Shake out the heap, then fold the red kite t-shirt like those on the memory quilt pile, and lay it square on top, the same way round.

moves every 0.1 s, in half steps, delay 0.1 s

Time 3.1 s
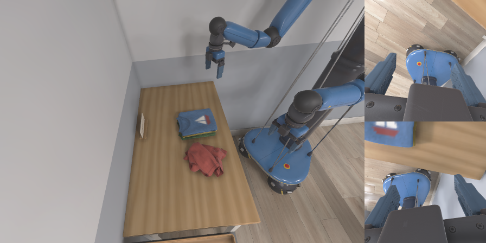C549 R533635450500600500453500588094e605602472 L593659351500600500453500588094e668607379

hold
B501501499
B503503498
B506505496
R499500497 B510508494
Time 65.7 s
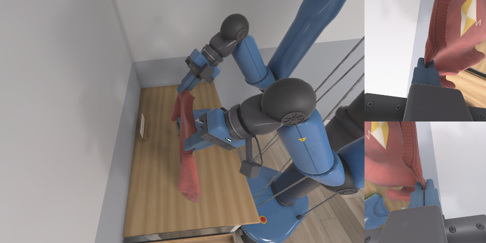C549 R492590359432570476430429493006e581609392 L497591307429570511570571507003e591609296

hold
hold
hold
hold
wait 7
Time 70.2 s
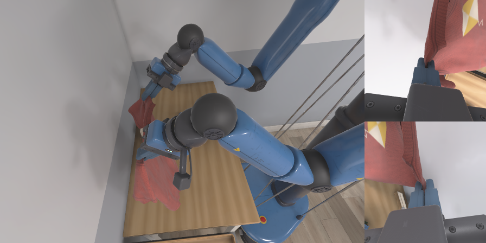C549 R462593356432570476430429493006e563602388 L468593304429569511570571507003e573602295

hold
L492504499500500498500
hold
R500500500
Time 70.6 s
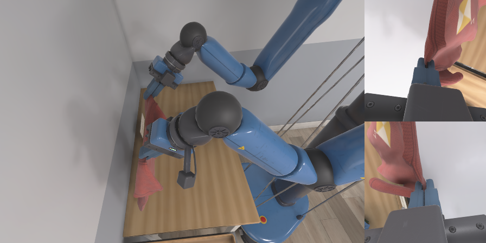C549 R463593356432570476430429493006e563602388 L468593304429569511570571507003e573602295

hold
hold
hold
R500498500 L500498500
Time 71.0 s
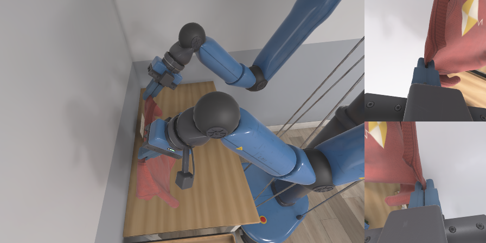C549 R463593356432569476430429493006e563602388 L468593304429569511570571507003e572602295

R500498500 L500500500
hold
hold
hold
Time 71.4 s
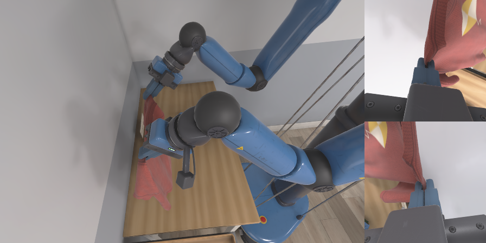C549 R463593356432570476430429493006e563602388 L468593304429570511570571507003e573602295

hold
hold
R500500500 L500498500
hold
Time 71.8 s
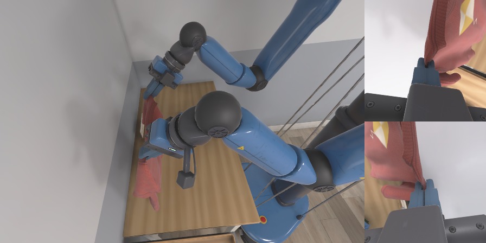C549 R463593356432569476430429493006e563602388 L469593304429569511570571507003e573602295

hold
hold
hold
hold
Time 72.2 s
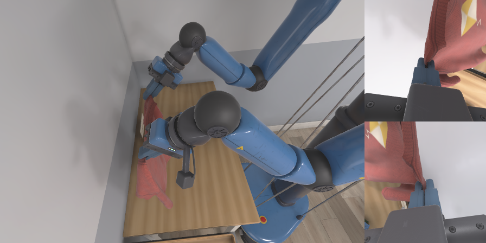C549 R463593356432570476430429493006e563602388 L468593304429570511570571507003e572602295

hold
hold
hold
hold
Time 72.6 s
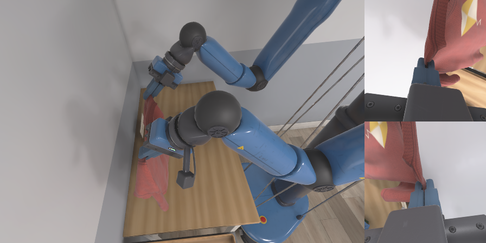C549 R463593356432570476430429493006e563602388 L469593304429570511570571507003e573602295

hold
hold
hold
hold
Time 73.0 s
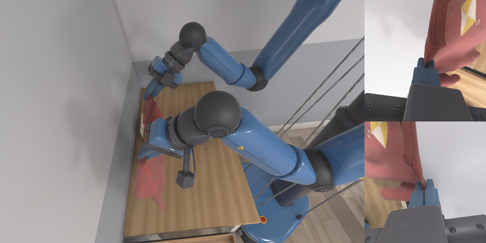C549 R463593356432570476430429493006e563602388 L468593304429570511570571507003e572602295

hold
hold
hold
hold
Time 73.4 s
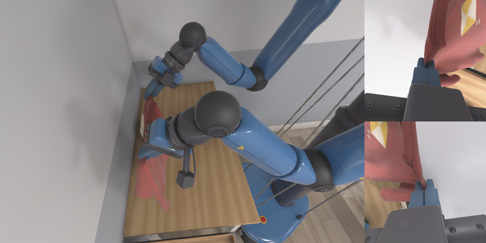C549 R463593356432570476430429493006e563602388 L468593304429570511570571507003e573602295

hold
hold
hold
hold
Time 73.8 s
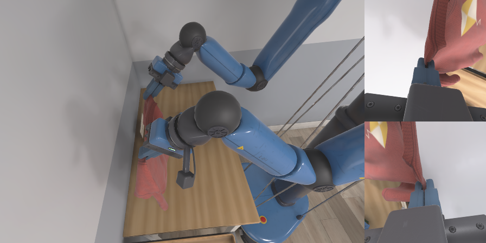C549 R463593356432570476430429493006e563602388 L468593304429570511570571507003e573602295

hold
hold
hold
hold
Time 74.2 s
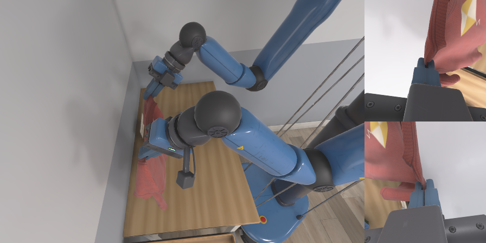C549 R463593356432570476430429493006e563602388 L468593304429570511570571507003e573602295

hold
hold
hold
hold
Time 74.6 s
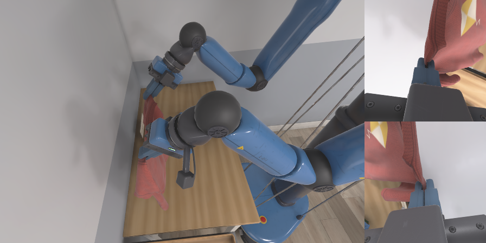C549 R463593356432570476430429493006e563602388 L468593304429570511570571507003e573602295

hold
R460500497500500502500 L460502497
R420504494 L418504494500500502500
R408508494500500502500 L408508492
R416512495499500504500 L416512493501498504500
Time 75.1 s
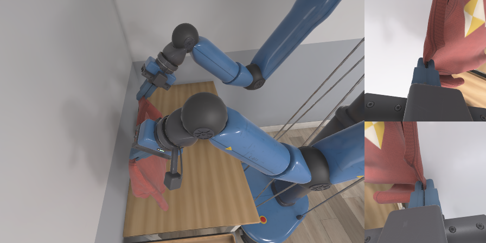C549 R455593356432569476430429493006e557599387 L460593303429569511570571506003e567598295

R432514496 L432512494
R448512497499500504500 L448512495499500504500
R462512497 L462514495499500504500
R472516499499500504500 L470518497499500504500
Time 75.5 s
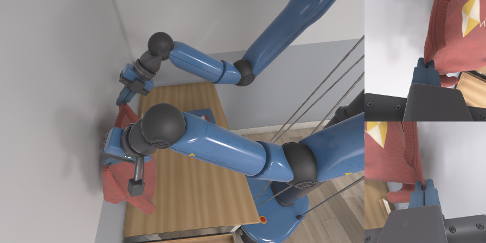C549 R439597354431568475431428493006e549593386 L444596302427568510569572507003e558592294

R480520501499500504500 L478520498499500504500
R488526500 L488524498
R500530500502500502500 L500528500
R514534502 L514534500
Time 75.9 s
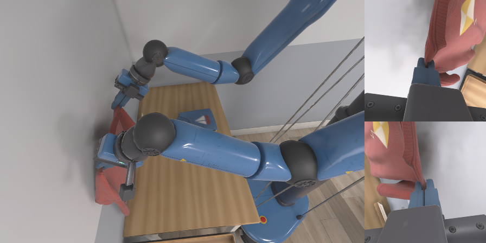C549 R434601354429566475433426494006e548592387 L439601302426566510567574507003e557591294

R528538503 L530540503500500502500
R540542503 L540542505
R546546504 L544546504
R546550504 L546550504
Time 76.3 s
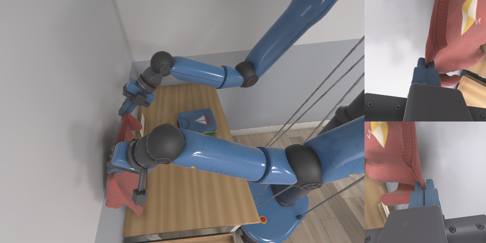C549 R439610355429566476434426493006e554597388 L444610302425566510567574507003e564596294

R548554504 L548552504500500498500
R550556505498500498500 L550556505
R556558506 L556558506500500498500
R562558507500500498500 L562560507500500498500
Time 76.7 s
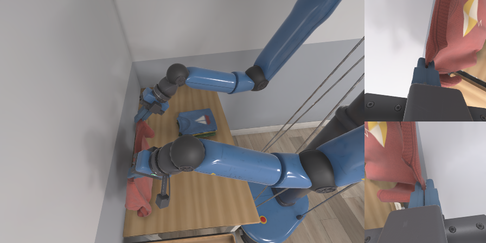C549 R450622356429566475433426493006e566604390 L455621303426566510567574507003e575603295

R568560506501500496500 L566558507500500498500
R568560506 L570560506500500498500
R568560508500500498500 L568560506500500498500
R566560507500500498500 L566560505500500498500
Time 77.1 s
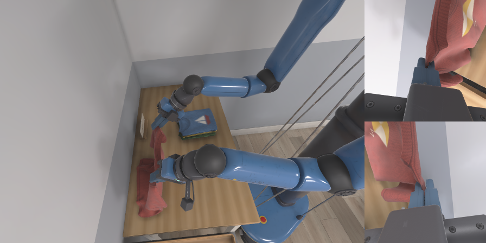C549 R464635357430567475432427493006e580609393 L469635305427567510568573507003e590609295

R564558507500500498500 L564560505
R562558505 L562558507500500498500
R562558505500500498500 L562558507
R564558507 L564558507500500498500
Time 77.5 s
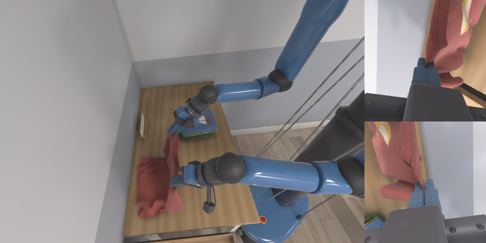C549 R478648358431568476431428493006e594612397 L483648306428568510569572507003e605612294

R564556507 L564558507
R562556507 L562556505500500498500
R560554506500500498500 L562554505
R560554506 L560552506
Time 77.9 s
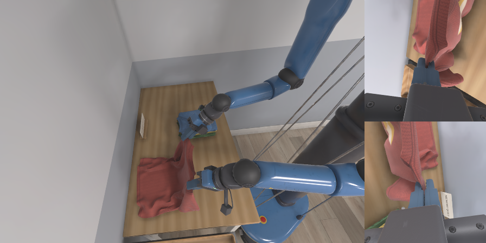C549 R492661360432569476430428493006e607613401 L497661307429569510570571507003e618613293

R560554504 L560552506
R560550504 L560550504
R560548506 L560550506
R560550506 L558550506
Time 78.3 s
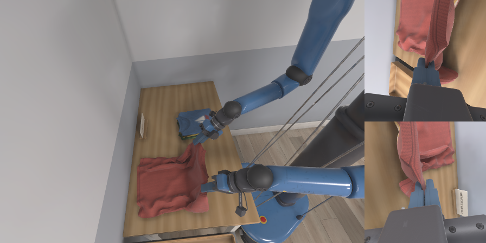C549 R505672361432569476430429493006e616612405 L510672308429569510570571507003e629612291

R558548506 L558546506
R556544506 L558544506
R554540505 L554540505
R552538505 L552538505
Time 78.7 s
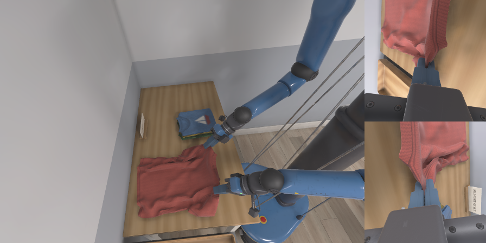C549 R518683363432569476430429493006e623610410 L523682310429569510570571507003e637610289

R550534505 L550534505
R548530504 L548530504
R546528504 L546528504
R544526504 L544528504
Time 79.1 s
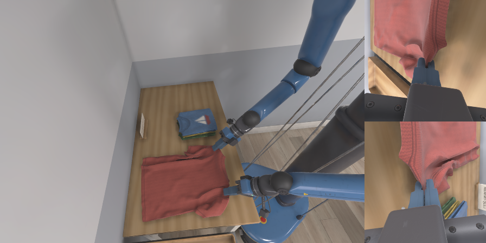C549 R529690364432569476430429493006e627609415 L534690311429569511570571507003e642609286

R544524504 L542524505
R542522503 L540522505
R538520503 L540520505
R536518504 L536516504
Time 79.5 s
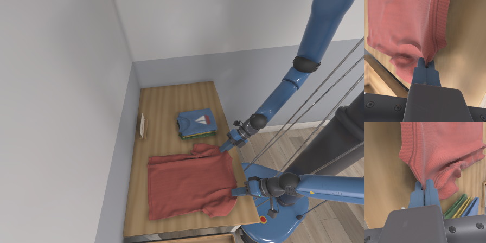C549 R538696364432569476430429493006e628608420 L543696312429569510570571507003e645607282

R522508502 L522508502
hold
R500500500
hold
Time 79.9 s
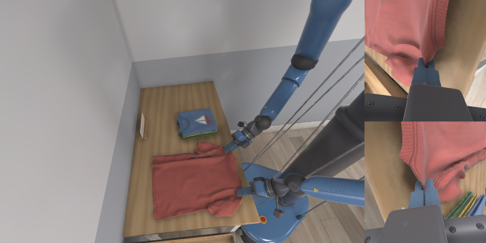C549 R543698365432569476430429493006e627607423 L548698312429569511570571507003e646607279

hold
hold
R500500500 L498500500
R498502500 L498502500
hold
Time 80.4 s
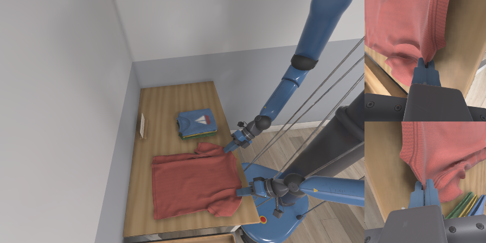C549 R543698365432569476430429493006e627607423 L548698312429569511570571507003e646607279

hold
hold
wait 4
R510500502 L510502502
R518500503 L518502501
